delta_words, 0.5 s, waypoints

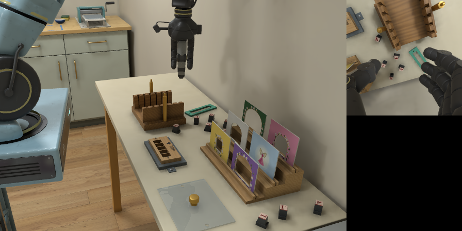R 33 367 1181, -1 100 0, 4 0 100, 78, tips 0 -58 176, 30 44 178, 0 44 178, -30 44 178. Camera 1378, 0 43 90, 100 -1 0

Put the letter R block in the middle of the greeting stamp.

R right 55 down 54 near 7 cw 9 close 38t500521500i500482500m500482500r500482500
